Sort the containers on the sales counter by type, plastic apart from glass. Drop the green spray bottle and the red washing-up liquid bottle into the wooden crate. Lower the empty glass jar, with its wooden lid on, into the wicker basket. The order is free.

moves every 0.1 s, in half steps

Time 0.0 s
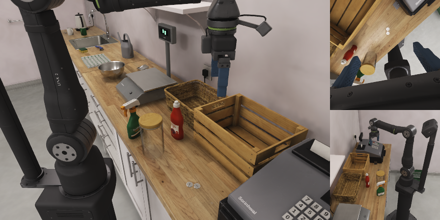C530 R531562388500600500494500400110

hold
R489512511500502502500
R470530526500504504500
R451546545501512512500
R438556556503520520500
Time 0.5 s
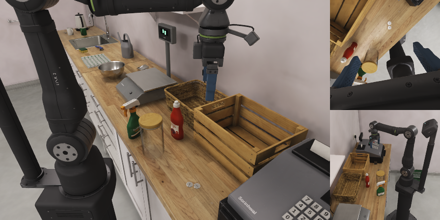C530 R524569394494600500488500401110

R431562561504526526500
R431560561506526527500
R431562563508526527500
R431562563508528527500
R431564561510528527500
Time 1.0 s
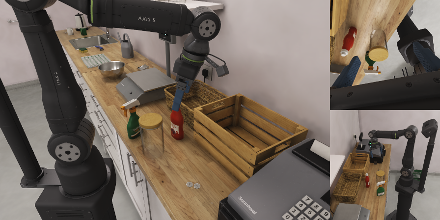C530 R506585410473596510465499406110

R435564562512528525500
R437568562512526525500
R442570558512526523500
R453568547511520517500
R470560530507512511500
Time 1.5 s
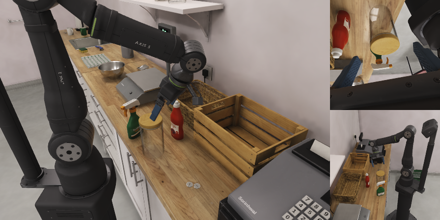C530 R492602424459588526447500415110

R485542517504506504500
R494520506
hold
hold
R500504500
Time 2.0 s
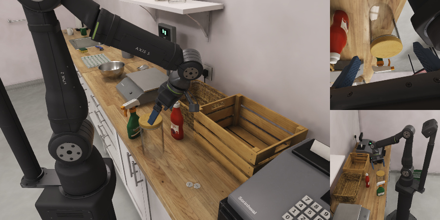C530 R490606426458587527445500416110

R494524506
R487546511
R475568518
R466578524
R462576523
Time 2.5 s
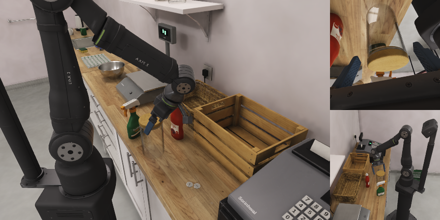C530 R486619429458587527445500416110

R466566522
R475550516
R483536511
R492518505
hold
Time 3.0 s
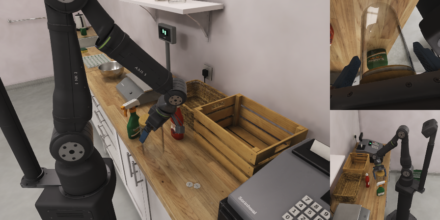C530 R480631433458587527445500416110

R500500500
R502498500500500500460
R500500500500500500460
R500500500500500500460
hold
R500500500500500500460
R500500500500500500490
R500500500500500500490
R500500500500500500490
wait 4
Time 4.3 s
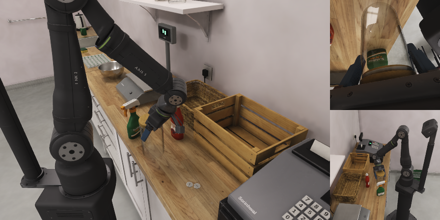C530 R480631433458587527445500416089

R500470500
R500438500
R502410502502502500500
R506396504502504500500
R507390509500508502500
